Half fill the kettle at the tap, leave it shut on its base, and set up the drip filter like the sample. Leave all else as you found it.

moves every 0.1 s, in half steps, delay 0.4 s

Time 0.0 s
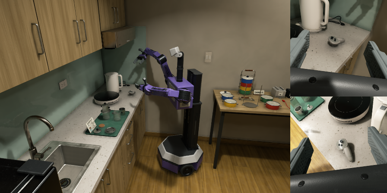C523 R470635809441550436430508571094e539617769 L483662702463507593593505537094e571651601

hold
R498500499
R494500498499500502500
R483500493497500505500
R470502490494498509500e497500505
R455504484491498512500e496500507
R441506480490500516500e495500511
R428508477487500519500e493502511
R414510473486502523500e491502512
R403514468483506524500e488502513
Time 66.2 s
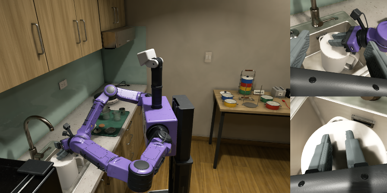C523 R358709496426560469461500592025e433629574 L387658469436540566574506567094e491638386

R570484533518500455500
R559494526519500453500
R551498520518500457500
R541498515514500464500
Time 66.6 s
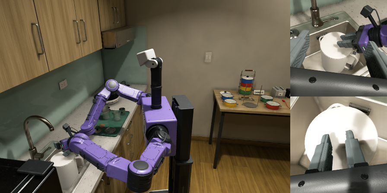C523 R369703502435571473461500592025e438618578 L387658470436540566574506567094e491638386

hold
hold
R506500502502500494500
hold
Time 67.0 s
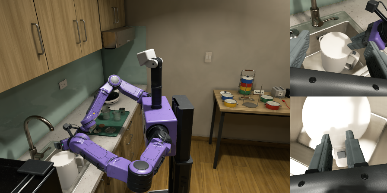C523 R377702505450584479462500592025e440614580 L387658469437540566574506567094e491638386

hold
hold
R500500500500500500529
hold
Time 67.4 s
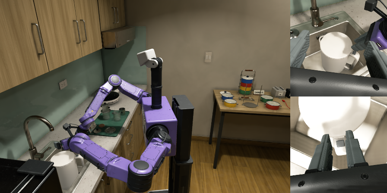C523 R379702506457588482461500592025e440614580 L387658469436540566574506567094e491638386

hold
hold
R502504501
R505522503504500493500
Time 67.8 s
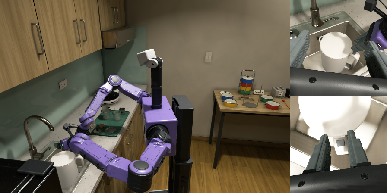C523 R379702506457588482461500592055e440614580 L387658469436540566574506567094e491638386

R511544505506500485500
R515572506511500476500
R521592508512500470500
R517600505515500469500
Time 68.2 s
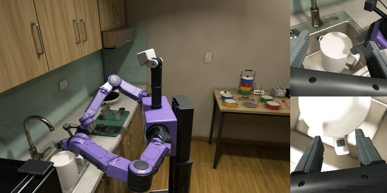C523 R380703506457589482461500592054e440615580 L387658469436540566574506567094e491638386

R514598504513500468500
R504590499512500472500
R497580497508500477500
R491570495507500481500
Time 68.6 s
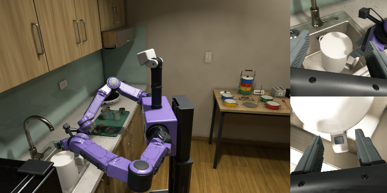C523 R382715507470594487461500592054e436622577 L387658469436540566574506567094e491638386

R489560495506500485500
R490542497
hold
R498508499
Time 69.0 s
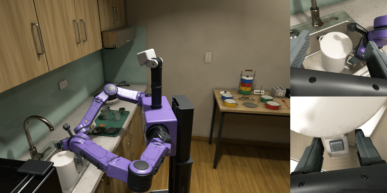C523 R382727507482598492461500592054e432633572 L387658469436540566574506567094e491638386

hold
hold
R500500500500500500460
R500500500500500500460
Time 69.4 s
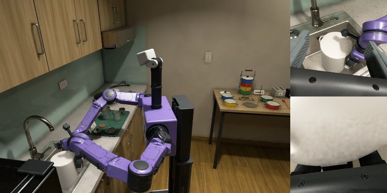C523 R381733506487599494461500592054e431638569 L387658469436540566574506567094e491638386

R500500500500500500460
R498500499500500500490
R498488499500500500490e503488497 L503500497499496498500
R498468501500500500490 L510498494498490493500
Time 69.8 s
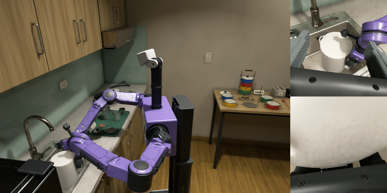C523 R381733506487599494461500592034e431638569 L387658469436540566574506567094e491638386

R498442506500498500500 L517498490495482488500
R500416515 L526494488494474484500
R502398523498498508500 L535492486491468479500
R499376533496498514500 L539492486491466479500
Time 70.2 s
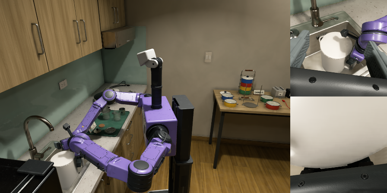C523 R381733506488599495461500592034e431637569 L387659469436541565573506568094e491638386

R500374539496496514500 L538492483490464477500
R502378540 L536494483491464479500
R500388537 L534494480492464477500
R504392532495498511500 L536494481492464477500
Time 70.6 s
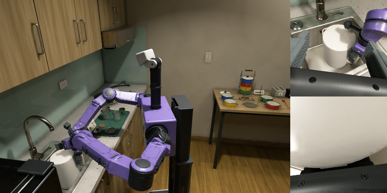C523 R382722509492600496460500592034e432631572 L390658467432550554563502578094e494634385

R507396529 L538494481492464477500
R510398523 L540494484490464477500
R519404522 L540494484490466477500
R529410522e538448543 L540494482490466477500
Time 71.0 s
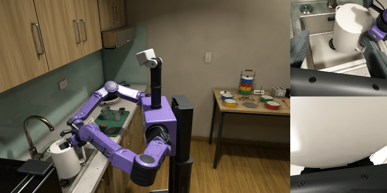C523 R382707515492600496459500591034e436622579 L395658464430560538547499588094e496630386

R542420522e541448546 L538494483491468479500
R554428523e544450551 L535494485493472481500
R564434523e546454554 L530494489495478486500
R569434522e550456555 L520496495496486493500
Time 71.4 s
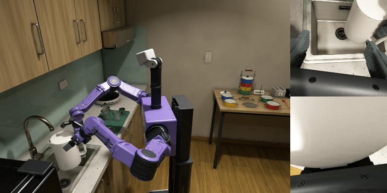C523 R385695519492600496458500591034e440615585 L400657462432570523530498595094e496624388

R573428522495502509500e553456556
R577418521e560454555
R580410519495504509500e564454554 L504498499
R582402520495504511500e569456553
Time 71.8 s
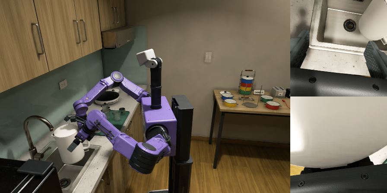C523 R392687523491600496458500591034e446608591 L404657460436576512518499598094e496620390

R582396518495504511500e573460553
R582394518495504511500e573464551
R583392516495504509500e574468547
R583394516495506509500
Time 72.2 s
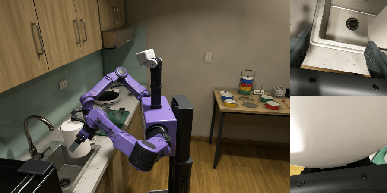C523 R404677526492600496459500591034e454602598 L405657460437577510516500599094e495619391

R583394516e559488551
R583396516495504511500e545502556
R577400514495504511500e529514553
R567412514e521518547
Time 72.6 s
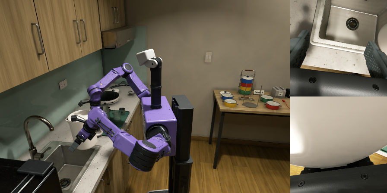C523 R418662529492600497462500592034e463597604 L405657460436577510516500599094e495620391

R549430511e513516537
Re510510525
hold
R502482499
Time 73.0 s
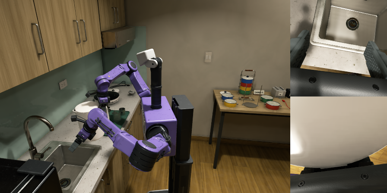C523 R429650531491600497464499593034e468597610 L405656460436577510516500599094e495620391

R501486498
R501486498494502513500
R502486499494502515500
hold
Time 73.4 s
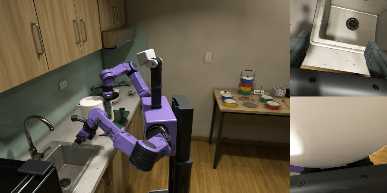C523 R433644533491600497464500593034e469599612 L405656460436577510516500599094e495619391

R502486501496500514500
R501486498496500514500
R501488498
hold
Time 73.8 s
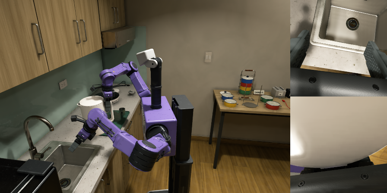C523 R433644533489599496465500594034e469599613 L405656460436577510516500599094e495619391

R502488499495500511500
hold
hold
hold
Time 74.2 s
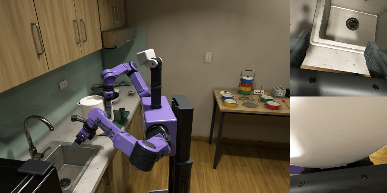C523 R433644533488599496465500594034e469599613 L405657459436577510516500599094e495619391

hold
hold
R501486498 L504498499
hold
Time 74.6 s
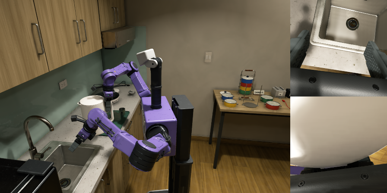C523 R433644533488599495465500594034e469599614 L405656460436577510516500599094e495619391

hold
R502486499
R502486499
hold
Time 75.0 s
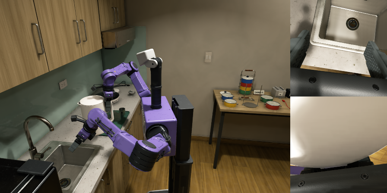C523 R433644532488599495465500594034e469599613 L405656460436577510516500599094e495619391

hold
hold
B500500504
B500500511
